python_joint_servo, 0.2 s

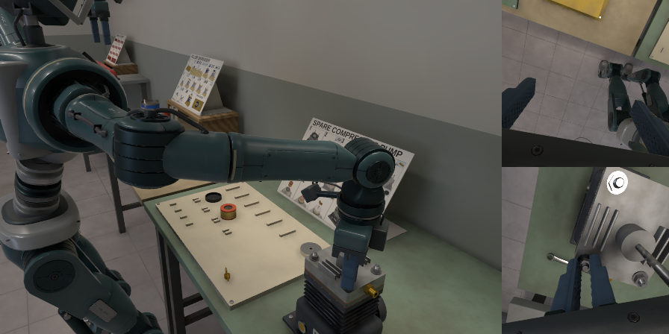R joints 44 93 -53 67 -85 83 38, 320 -683 197, -1 0 -100, 89 45 -1, 12. L joints 20 136 2 105 139 -100 12, 283 396 512, 0 0 -100, 0 -100 0, 110. Torso joints 433. Base. Camera -95 -960 605, 55 73 -40, 80 -60 0
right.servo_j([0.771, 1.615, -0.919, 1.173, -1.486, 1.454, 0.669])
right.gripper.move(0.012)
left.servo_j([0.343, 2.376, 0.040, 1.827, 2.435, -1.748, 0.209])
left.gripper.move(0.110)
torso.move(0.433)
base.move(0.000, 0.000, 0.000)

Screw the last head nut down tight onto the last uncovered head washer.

right.servo_j([0.758, 1.615, -0.907, 1.177, -1.491, 1.453, 1.162])
right.gripper.move(0.000)
